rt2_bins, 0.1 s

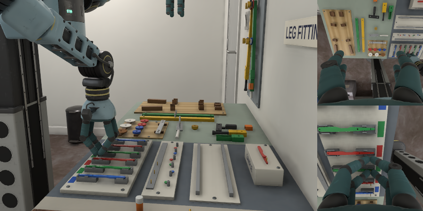R 263 -234 29, 0 0 -100, -100 1 0, 0, tips 19 -7 131, 19 7 131, -19 8 131, -19 -7 131. L 434 125 395, 0 0 -100, 0 -100 0, 112, tips 19 66 131, 19 -66 131, -19 -66 131, -19 66 131. Base. Camera 515 -957 316, -13 97 -23, 99 13 -1

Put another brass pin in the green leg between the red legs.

0 128 128 128 128 128 128 255 128 128 128 128 128 128 128 128 128 128 128 128 128 128 128 128 128 128 0 128 128 128 128 128 128 128 128 128 128 128 128 128 128 128
